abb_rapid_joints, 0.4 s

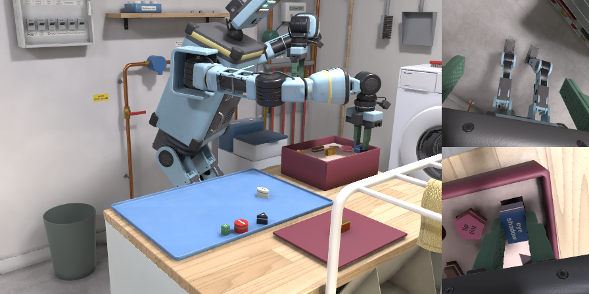R joints 110 25 -78 54 -99 95 -29, 657 -247 104, 0 0 -100, 84 -54 0, 24. L joints 139 38 -82 125 -62 97 -90, 342 129 271, 0 0 -100, 0 -100 0, 110. Torso joints 420. Base. Camera 792 -1782 535, -37 88 -29, 92 39 0
T_ROB_R: MoveAbsJ [109.9,25.0,-78.3,54.0,-99.4,94.9,-29.3], vmax, fine, tool0;
T_ROB_R: g_MoveTo 24.0;
T_ROB_L: MoveAbsJ [138.5,37.7,-82.3,124.9,-62.1,96.8,-89.8], vmax, fine, tool0;
T_ROB_L: g_MoveTo 110.0;
Set_torso [420.4];
Set_base [0.0,0.0,0.0];

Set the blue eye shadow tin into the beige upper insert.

T_ROB_R: MoveAbsJ [109.2,24.8,-78.5,53.8,-99.7,94.0,-29.4], vmax, fine, tool0;
T_ROB_R: g_MoveTo 18.1;
